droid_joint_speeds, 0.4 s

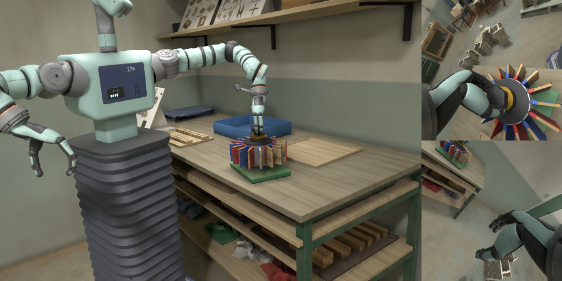R joints 19 89 -14 98 131 -71 -17, 440 -420 1068, 0 1 -100, 71 70 0, 52, tips 13 7 105, 17 72 105, 4 72 105. L joints 68 84 -76 108 113 -60 2, 441 312 997, -16 20 -97, -62 74 25, 38, tips 13 -13 105, 17 -65 105, 3 -63 105. Torso joints 318. Base. Camera 1140 -656 1286, -67 69 -27, 73 68 -8

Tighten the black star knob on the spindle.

[-0.01, 0.00, 0.00, 0.00, -0.01, 0.01, 0.00, 0.35, 0.000, 0.000, 0.000, 0.000, 0.000, 0.000, 0.000, 0.000, 0.000, -0.02, -0.25, 0.13, -0.40, 0.86, -0.78, -1.94, 0.72, 0.001, -0.004, -0.004, 0.000, 0.005, -0.003, 0.002, 0.006, -0.002, 0.002, 0.000, 0.000, 0.000]
